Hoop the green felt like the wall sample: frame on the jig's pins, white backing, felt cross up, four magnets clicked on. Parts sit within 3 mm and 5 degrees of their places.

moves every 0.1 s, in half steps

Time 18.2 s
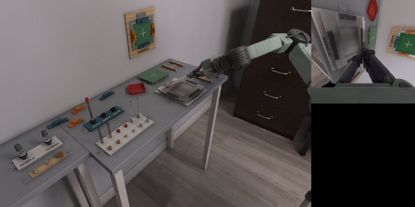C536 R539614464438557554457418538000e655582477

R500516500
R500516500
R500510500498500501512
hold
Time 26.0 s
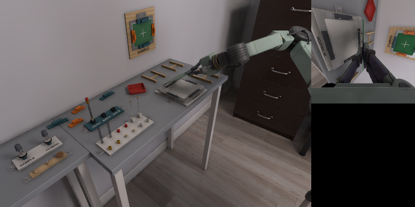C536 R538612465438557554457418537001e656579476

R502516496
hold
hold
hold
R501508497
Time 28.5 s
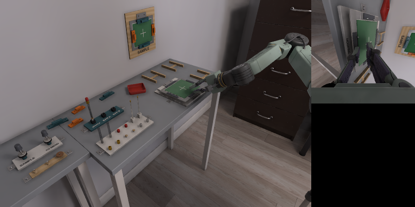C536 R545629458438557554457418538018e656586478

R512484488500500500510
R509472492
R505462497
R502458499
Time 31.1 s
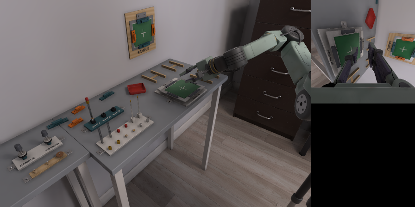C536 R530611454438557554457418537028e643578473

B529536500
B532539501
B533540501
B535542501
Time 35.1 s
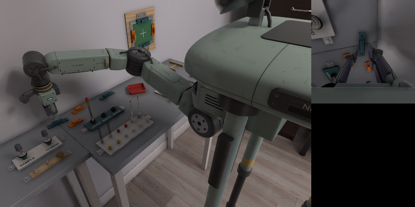C536 R389627412486598516435478572028e479583438

R499520505500500500497
R499540510500500500496
R499546510
R499536505
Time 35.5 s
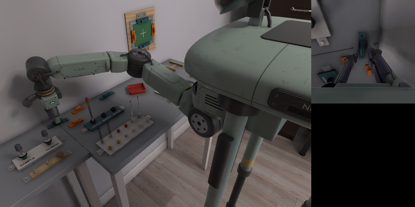C536 R389633413486598516435478572024e480586439

R500520500
hold
R500500500
R500500500500500500476
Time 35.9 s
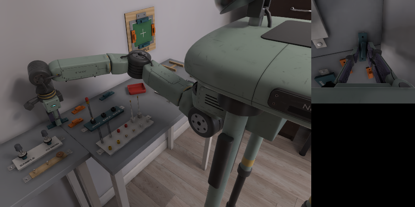C536 R389636413486598516435478572024e480587440

hold
R500500500
hold
hold
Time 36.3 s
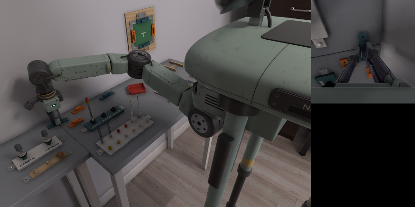C536 R389636413486598516435478572013e480587440

hold
hold
hold
hold
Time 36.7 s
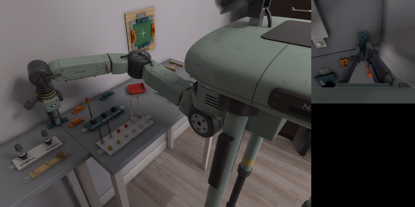C536 R389636413486598516435478572012e480587440

hold
R501484502
R505460504
R517430508
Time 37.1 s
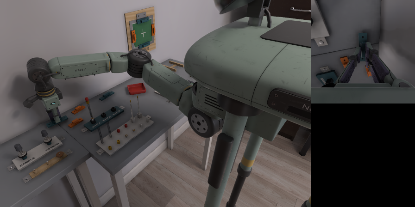C536 R389632413486598516435478572011e480585439

R533412515501498502500
R552414527499496503500
R570426537500496504500
R584444545502498508500
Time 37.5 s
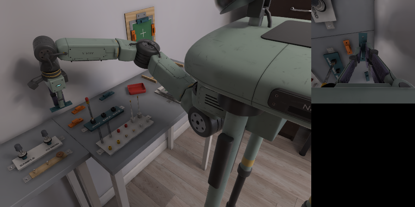C536 R399615419483597516434476571011e490577445

R592458547505496511500e601490558
R595474548506496513500
R597484551507496512500
R595490552507498512500
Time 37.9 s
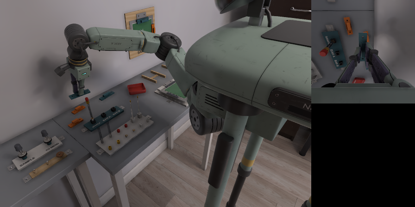C536 R419608429472594520435466568011e513575457

R597496551510498513500
R599502552511498510500
R597506551510498505500e613530520
R598510553507500500500
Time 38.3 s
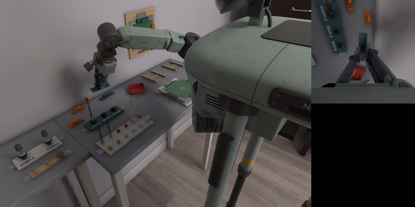C536 R439608440465590526437456564011e538579463

R600512554504500495500
R599514552501500490500
R600516549498500485500
R600518549494500483500e587508482
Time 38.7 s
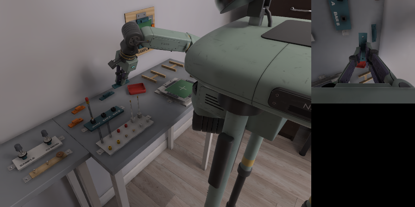C536 R460611451469591528434459563011e559585463

R601518551491500482500e593494472
R598518550491498485500
R598518550492498486500e589506465
R598518550491498489500e589502458
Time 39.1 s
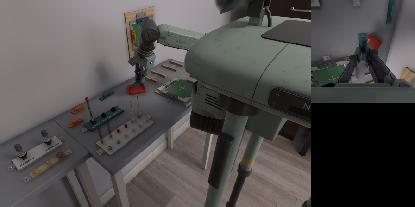C536 R481615462479595522429470564011e579587457

R598518550492498491500e582510457
R597520548492498495500
R597522548493498497500e574522453
R597524548496498498500e573508444
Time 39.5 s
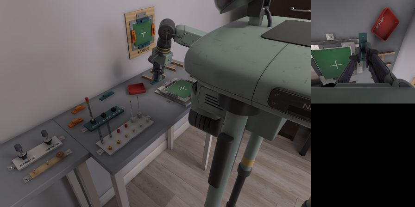C536 R501619473483597516427477565011e596591448

R592526547498498497500e562510448
R575530539499498498500
R552530527
R527520514
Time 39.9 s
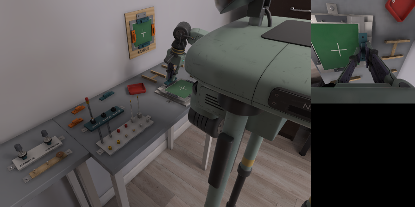C536 R516624481483598514426478564011e606595439

R508510505
hold
hold
R500500500
hold
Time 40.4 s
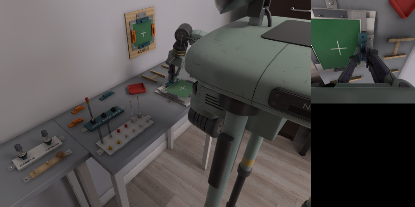C536 R518627482484598515426478564011e607596439

R500500500499500498500
R498500501494500494500
R497500502488500488500
R495500503486500485500e471466522
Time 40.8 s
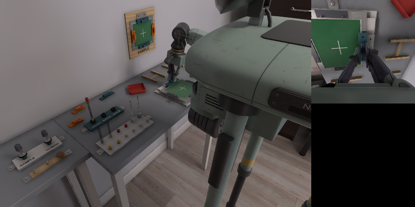C536 R518627483488599510425484565011e604594441

R495500503487500487500e474460516
R499502503e486466504
R500504500e498480497
R500506500e502494496
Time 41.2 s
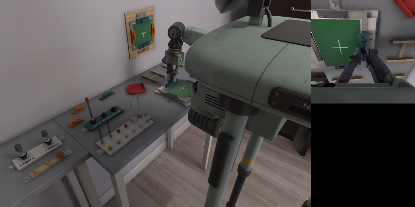C536 R517627483494600505425492565011e601587443

R500506500e502502499
R500508500e502502499
R500508500
R500514500
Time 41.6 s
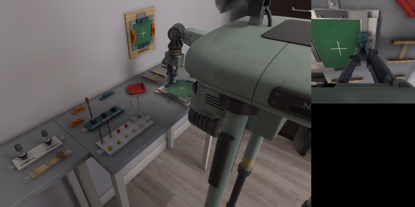C536 R517629483494600505425492565011e601587442

R500516500
R500516500
R500514500
R500504500
R500492500
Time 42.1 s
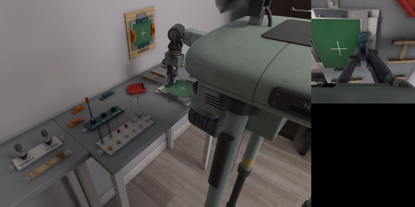C536 R517629483494600505425492565011e601587442

R500490500
hold
hold
hold
R500502500
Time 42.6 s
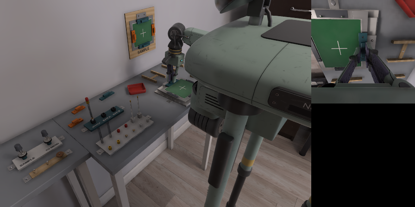C536 R517628483494600505425492565011e601587442

R500504500500500500517
hold
R500500500
hold
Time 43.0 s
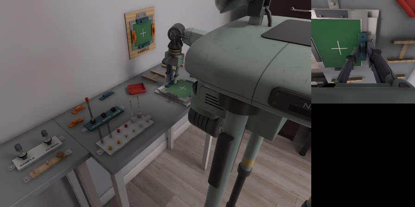C536 R517629483494600505425492565023e601587442

hold
hold
hold
R500496500
R496492498
